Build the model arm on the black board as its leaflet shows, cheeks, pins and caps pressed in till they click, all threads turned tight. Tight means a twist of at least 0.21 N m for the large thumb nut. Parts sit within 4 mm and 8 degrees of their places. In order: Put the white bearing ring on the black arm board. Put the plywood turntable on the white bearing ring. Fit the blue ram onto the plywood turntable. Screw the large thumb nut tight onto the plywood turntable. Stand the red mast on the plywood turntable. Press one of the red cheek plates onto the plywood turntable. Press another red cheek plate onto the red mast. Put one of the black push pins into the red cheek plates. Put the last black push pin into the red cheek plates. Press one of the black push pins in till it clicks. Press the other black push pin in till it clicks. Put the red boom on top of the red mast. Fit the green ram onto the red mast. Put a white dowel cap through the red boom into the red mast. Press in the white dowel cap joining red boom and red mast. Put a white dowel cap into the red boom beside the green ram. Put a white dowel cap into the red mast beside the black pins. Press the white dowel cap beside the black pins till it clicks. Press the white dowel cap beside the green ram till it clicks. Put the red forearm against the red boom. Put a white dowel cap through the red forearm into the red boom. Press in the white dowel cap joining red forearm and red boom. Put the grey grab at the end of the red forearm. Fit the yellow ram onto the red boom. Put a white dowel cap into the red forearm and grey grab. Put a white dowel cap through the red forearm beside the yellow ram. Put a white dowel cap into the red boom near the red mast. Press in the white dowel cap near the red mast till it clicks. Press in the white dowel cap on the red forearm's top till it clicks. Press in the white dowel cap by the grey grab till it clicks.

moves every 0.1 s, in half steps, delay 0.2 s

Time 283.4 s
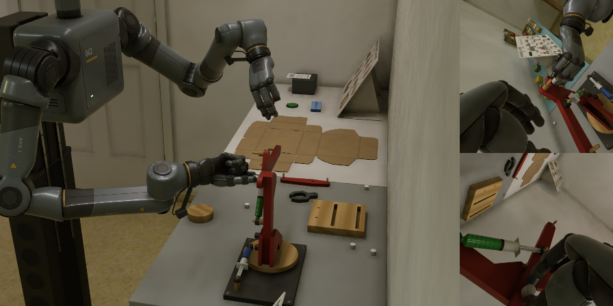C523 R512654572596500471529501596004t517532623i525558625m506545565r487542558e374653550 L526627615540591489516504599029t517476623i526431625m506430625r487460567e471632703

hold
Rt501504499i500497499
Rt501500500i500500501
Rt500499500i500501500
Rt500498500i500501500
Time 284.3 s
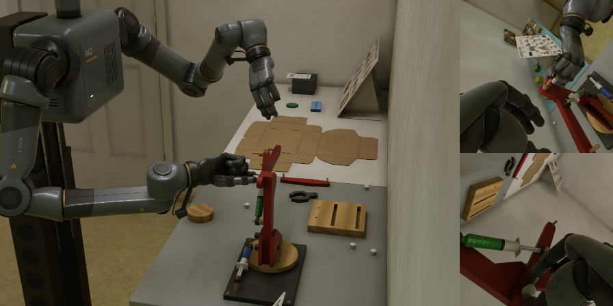C523 R512654572596500471529501596008t517529623i525562625m506545565r487542558e374653550 L526627615540591489516504599029t517476623i526431625m506430625r487460567e471632703

Rm500499507r500498506
Rm500500505r500499505
Ri500501500m500500503r500499504
Rm500500502
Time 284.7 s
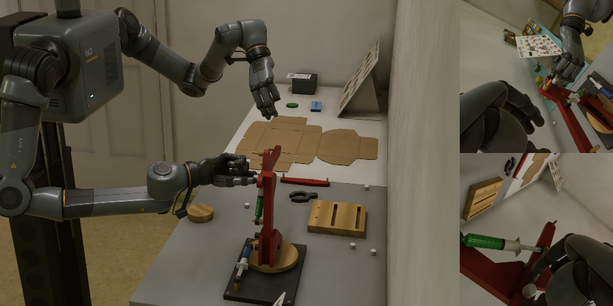C523 R512654572596500471529501596013t517526623i525566625m506544572r487541563e374653550 L526627615540591489516504599029t517476623i526431625m506430625r487460567e471632703

hold
hold
R481500507 L497486476502484507500t500505500i501494500m500494500
R460500513 L494472450504468514500t500511500i501489500m500489500
R441504515506500506500 L494450425507456517500t500516500i501484500m500484500
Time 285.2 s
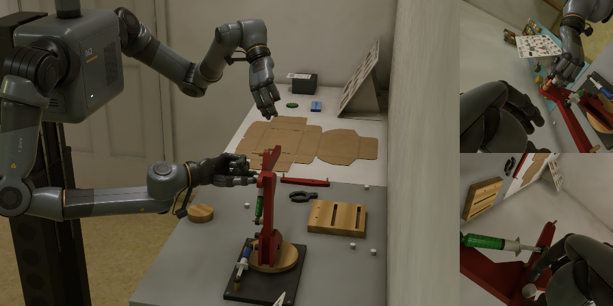C523 R512654572596500471529501596014t517526623i525567625m506544574r487540567e372653551 L526627615539591490514504599030t517477623i526430625m506430625r487460567e472631701

R433514519512500514500 L493438408509446517500t500513500i501488500m500488500
R458536522523500528500 L491452401510440514500
R489556524532502539500 L490478403512438510500
R504570526535504544500 L491508407511436504500i500499500
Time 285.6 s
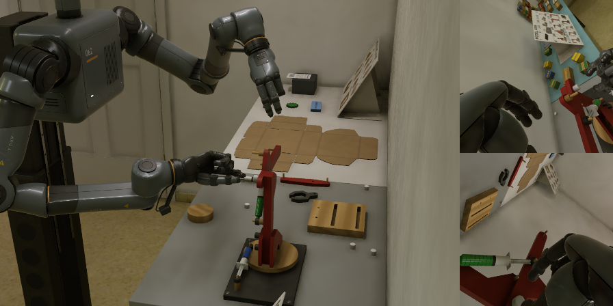C523 R499657577595510471529496596014t517526623i525567625m506544575r487540567e363648546 L524617598527596508478498598061t517492624i527414625m506414625r487460567e482620681

R510576530534506546500 L488534410510438495500e499464410
R505576537532506545500 L482558417510440488500e498458426
R498572541531508543500 L480574423511440485500e496448430
R495560536527508535500 L483590434510440480500e489448428
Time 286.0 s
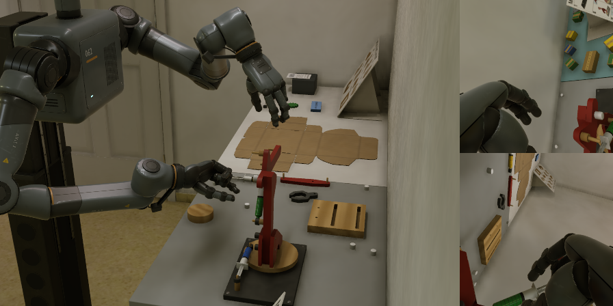C523 R500674583585548476536482591014t517526623i525567625m506544575r487540567e376642532 L521620578517595528435489576064t516494624i527413625m506413625r487460567e483610660

R497542529519506527500 L485600447510444476500e475458423
R499524516512502516500 L492590470507454477500e468484436
R500510506 L498570493505466483500e472500456
R499502502501500502500 L499542502503480490500e484498476
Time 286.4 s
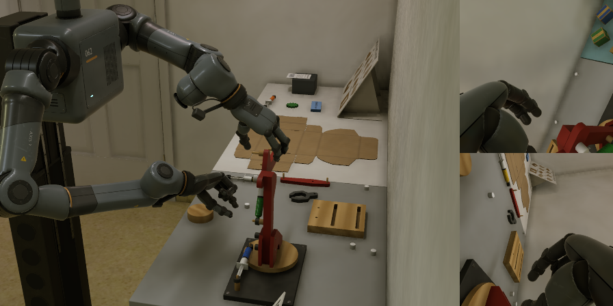C523 R498687591569570482546476585014t517526623i525567625m506544575r487540567e384642530 L517640566515589543408496540064t517494624i527413625m506413625r487460567e478602644

R499498504 L499518504e497496491
L499506502500498500500e499496496
hold
hold
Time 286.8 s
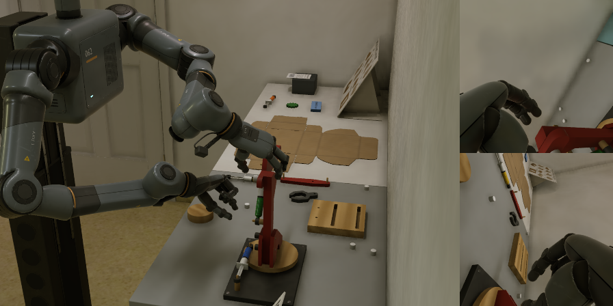C523 R498687591568572483547476585014t517526623i525567625m506544575r487540567e384642529 L517647566515587547404502528064t517494624i527413625m506413625r487460567e476602641

hold
L503518511t500497500i500502500m500503500
L506534523498502499500t500495500i500504500m500505500
L506532521t500495500i500504500m500505500
